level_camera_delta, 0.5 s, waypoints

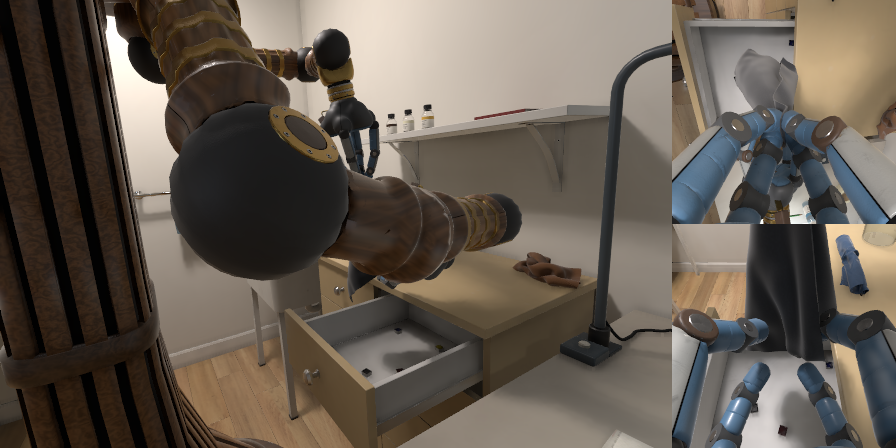R 104 222 733, -45 42 79, 76 64 10, 48, tips 0 -33 179, 34 0 178, 0 34 179, -34 0 179. L 54 41 816, 17 98 12, 25 -16 96, 0, tips 0 9 181, 12 -1 181, 3 -10 184, -12 2 182. Base. Camera 494, -1 18 98, 100 7 0

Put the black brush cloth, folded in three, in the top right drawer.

R508498486500500500501t500499500i500500500m500500500r500500500 L500500500t500482489i476500485m498528484r525498484
